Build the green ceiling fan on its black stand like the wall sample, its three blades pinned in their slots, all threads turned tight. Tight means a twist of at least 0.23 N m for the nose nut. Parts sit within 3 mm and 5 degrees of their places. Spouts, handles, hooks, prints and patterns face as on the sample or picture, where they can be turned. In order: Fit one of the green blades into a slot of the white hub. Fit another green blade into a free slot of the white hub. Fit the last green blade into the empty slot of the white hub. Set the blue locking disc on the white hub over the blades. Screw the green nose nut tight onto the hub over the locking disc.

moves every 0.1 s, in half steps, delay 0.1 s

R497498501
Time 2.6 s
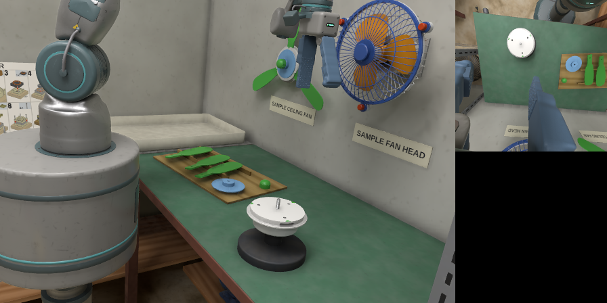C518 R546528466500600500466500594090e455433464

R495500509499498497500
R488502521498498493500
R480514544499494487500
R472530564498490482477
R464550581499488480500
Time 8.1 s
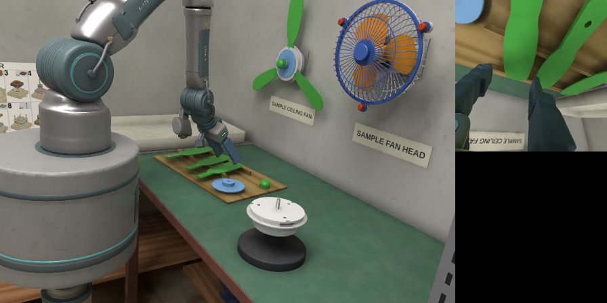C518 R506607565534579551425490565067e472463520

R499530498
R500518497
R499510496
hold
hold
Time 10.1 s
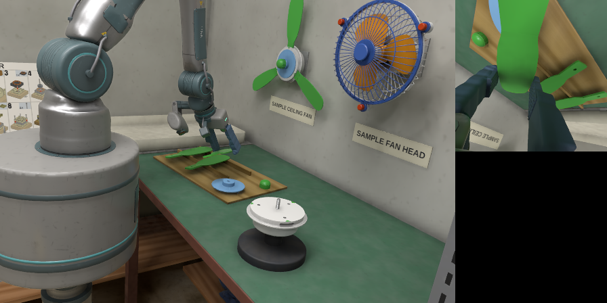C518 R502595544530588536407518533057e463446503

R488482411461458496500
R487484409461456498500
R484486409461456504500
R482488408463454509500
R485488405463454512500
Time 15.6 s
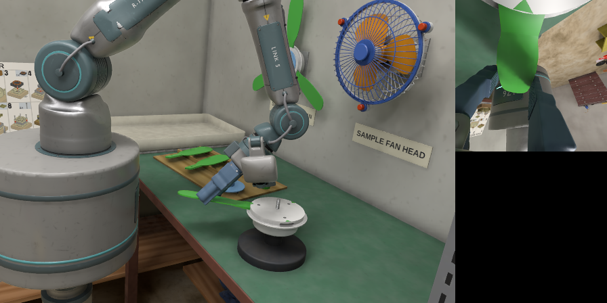C518 R495593448434575494474470408057e494459456

R498498500500500500500
hold
hold
hold
R498498500500500500511
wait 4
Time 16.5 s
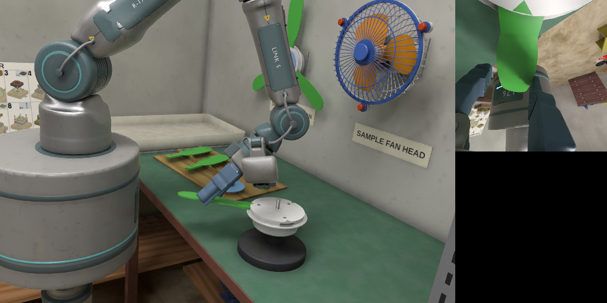C518 R495593448434575494474470408068e494459456

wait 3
R497498505500502498500
R495498505
hold
hold
R500482502
R501464506498500498500
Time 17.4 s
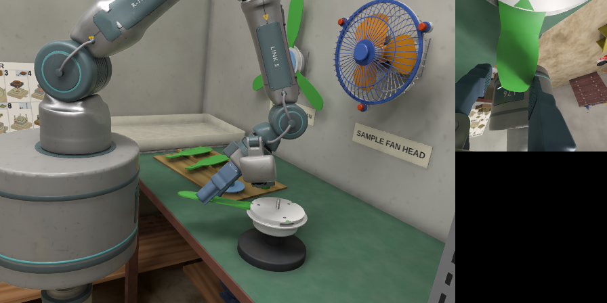C518 R495593448435576495473470408068e493458456

R501458526492502489500
R499466553484508481500
R499482582475514470500
R500498600473520461500
R500506611475524457500
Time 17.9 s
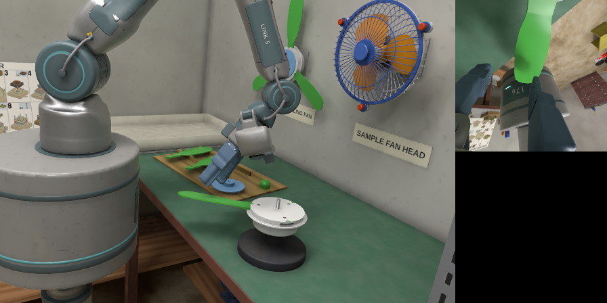C518 R496586461448584487461463416068e480447469

R500510612482530455500
R500512615491534455500
R501514616497536456500
R501514617504538459500
R500514616508540461500
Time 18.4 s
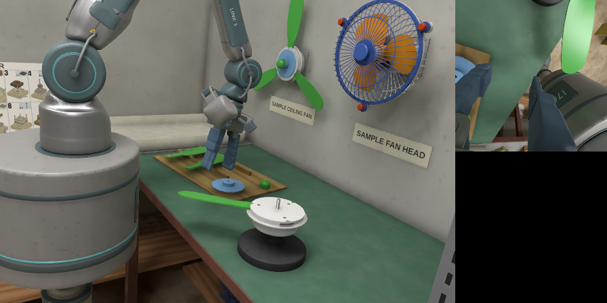C518 R496589491480597486427476436068e467441485

R501514615514544465500
R500514613520546469500
R500514610525546474500
R503512605527544478500
R501510589524538483500
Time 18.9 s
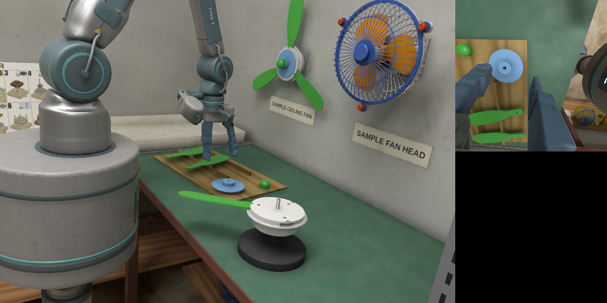C518 R496593521506600502405507470068e461442496

R500508573522532488500
R500508566523528491500
R499510576526532494500
R495512591532540496500
R493514598536542497500
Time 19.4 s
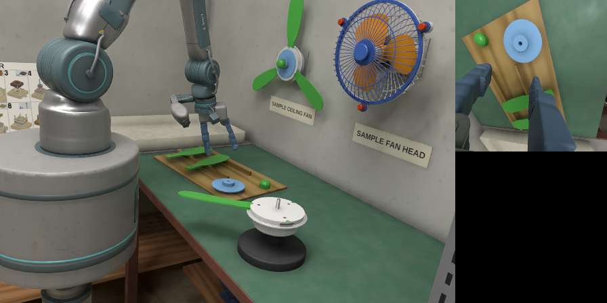C518 R497596542519596519402518503068e460445505

R491512600537542500500
R491510597538540503500
R492510594541540506500
R493508586539536509500
R495506574534530510500
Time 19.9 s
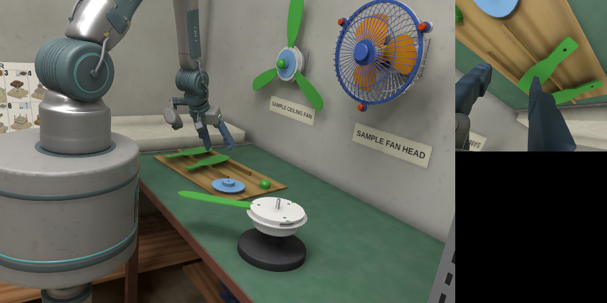C518 R496599567528587540411508544068e459453518

R496504559528524509500
R497504546523518507500
R497502533518512505500
R498500518512508504500
R499498508
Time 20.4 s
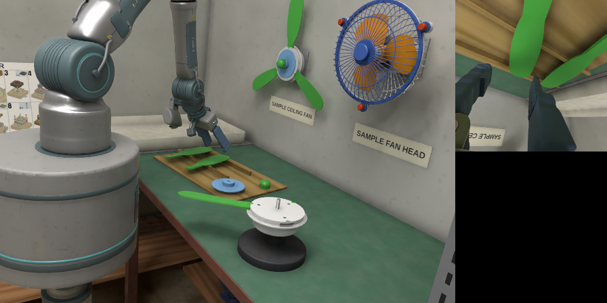C518 R495601581531580552420492560068e460458524

hold
hold
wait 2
R499498496
R501496494
R501496494
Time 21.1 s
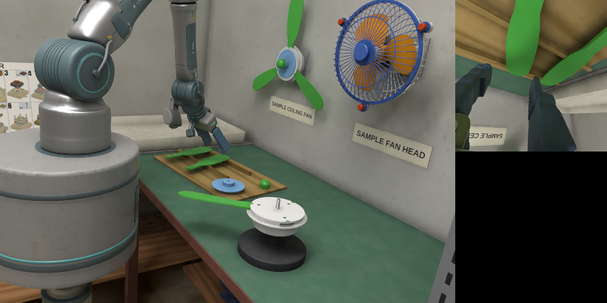C518 R495601582531579553421491560068e460458524

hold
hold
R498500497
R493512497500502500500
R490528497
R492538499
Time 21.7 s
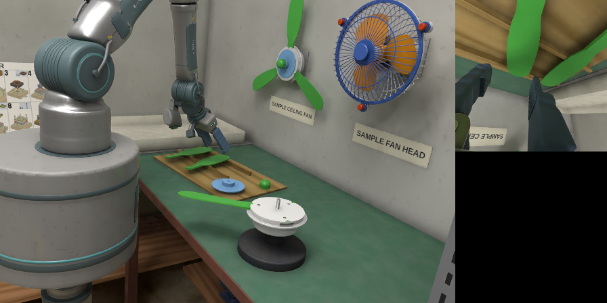C518 R495603581532579553421491561068e461460527

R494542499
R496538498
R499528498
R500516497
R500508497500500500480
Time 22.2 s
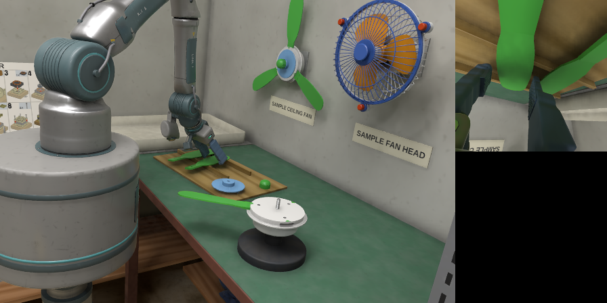C518 R494613581532579553421491561068e464468532

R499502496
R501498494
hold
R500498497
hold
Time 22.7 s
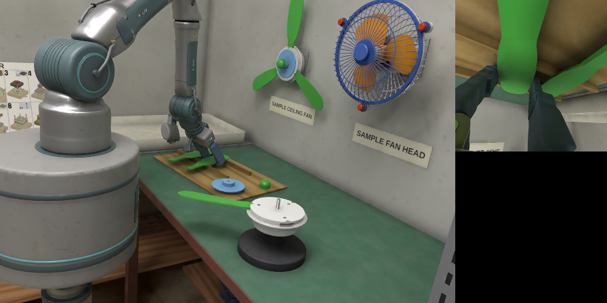C518 R494614581532579552421491561057e464469532

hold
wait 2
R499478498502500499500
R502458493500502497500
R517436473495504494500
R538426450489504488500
